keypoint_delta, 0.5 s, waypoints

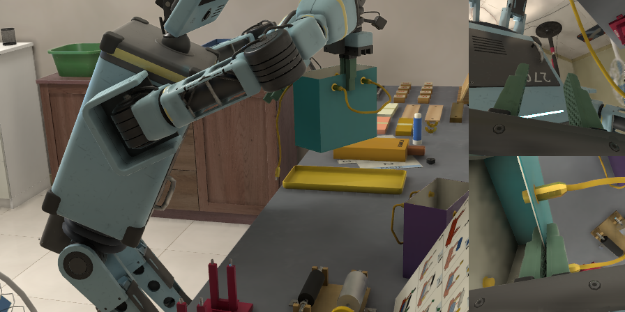R 242 338 1611, 1 100 0, 58 0 -81, 3. L 76 400 1808, -55 69 -48, 36 -32 -88, 40. Base. Camera 714, -2 29 96, 100 5 0

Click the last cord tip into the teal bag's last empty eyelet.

R499500500504499496499499503 L483653543558422435496394387 B499500500
